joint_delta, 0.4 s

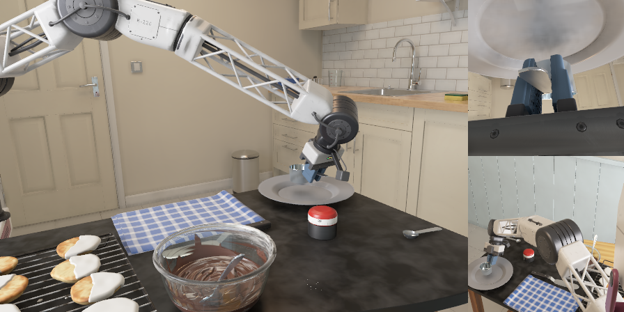R joints -64 50 10 60 26 77 50, 434 1015 72, -50 -3 -87, 7 -100 0, 14. Camera 1225 412 374, -88 41 -24, 43 90 -3

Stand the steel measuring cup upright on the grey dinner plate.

R499502501498501498501486
